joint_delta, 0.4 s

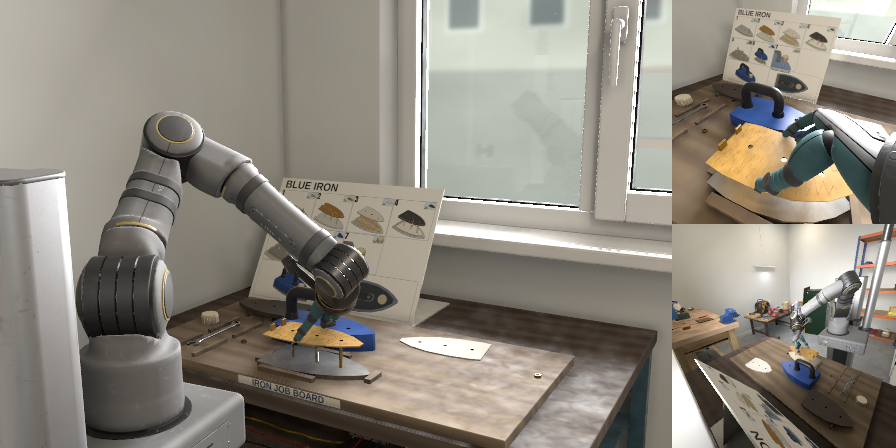R joints -28 47 -73 131 105 84 -82, 415 -86 83, 8 60 -79, 99 -15 -1, 46, tips 13 -1 105, 13 77 106, 5 38 53. Torso joints 528. Base. Camera -642 -624 498, 89 42 -19, 42 -91 -1

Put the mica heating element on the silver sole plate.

R497496497501497499502485t501518501i501483500m500500500 T494 B500500500
